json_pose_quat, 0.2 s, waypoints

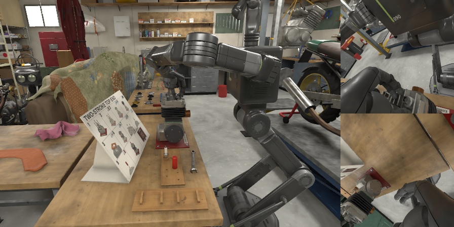R 412 -305 264, -26 97 0, 2 1 -100, 66, tips 15 6 124, 24 87 125, 6 88 126, -10 40 66, -21 39 59. L 355 59 257, -6 -8 -99, 71 70 -10, 24, tips 15 -26 125, 24 -65 126, 7 -66 125, -10 -41 66, -21 -39 60. Base. Camera 364 1035 499, 3 -94 -33, -100 -3 -2
{"right": {"position": [0.412, -0.305, 0.264], "rotation": [0.702, -0.699, -0.100, 0.086], "gripper": 0.066, "thumb": [0.015, 0.006, 0.124], "index": [0.024, 0.087, 0.125], "middle": [0.006, 0.088, 0.126], "ring": [-0.010, 0.040, 0.066], "little": [-0.021, 0.039, 0.059]}, "left": {"position": [0.355, 0.059, 0.257], "rotation": [0.012, -0.383, -0.922, 0.049], "gripper": 0.024, "thumb": [0.015, -0.026, 0.125], "index": [0.024, -0.065, 0.126], "middle": [0.007, -0.066, 0.125], "ring": [-0.010, -0.041, 0.066], "little": [-0.021, -0.039, 0.060]}, "base": [0.000, 0.000, 0.000]}

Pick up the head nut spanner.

{"right": {"position": [0.412, -0.304, 0.264], "thumb": [0.014, 0.006, 0.125], "middle": [0.006, 0.088, 0.125], "ring": [-0.010, 0.040, 0.065]}, "left": {"position": [0.351, 0.073, 0.280], "rotation": [0.012, -0.423, -0.905, 0.044], "gripper": 0.023, "thumb": [0.015, -0.028, 0.124], "little": [-0.021, -0.039, 0.059]}}
